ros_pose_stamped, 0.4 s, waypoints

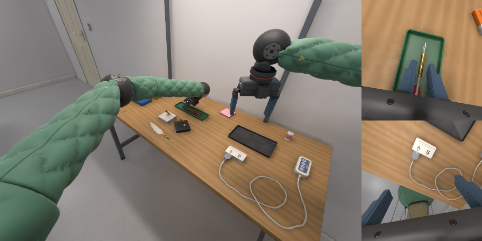R 604 -217 282, 0 0 -100, 0 -100 0, 110. L 1045 18 25, 40 47 -79, 77 -64 0, 20. Camera 152 0 584, 79 5 -61, 5 -100 0
right_pose: {position: {x: 0.6041, y: -0.2173, z: 0.2820}, orientation: {x: -1.000, y: 0.000, z: 0.001, w: 0.000}}
right_gripper: {position: 0.1100}
left_pose: {position: {x: 1.0453, y: 0.0175, z: 0.0251}, orientation: {x: -0.856, y: -0.401, z: -0.295, w: 0.137}}
left_gripper: {position: 0.0196}

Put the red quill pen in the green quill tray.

right_pose: {position: {x: 0.6037, y: -0.2174, z: 0.2825}, orientation: {x: -1.000, y: 0.000, z: 0.001, w: -0.001}}
left_pose: {position: {x: 1.0450, y: 0.0173, z: 0.0783}, orientation: {x: -0.858, y: -0.400, z: -0.292, w: 0.136}}
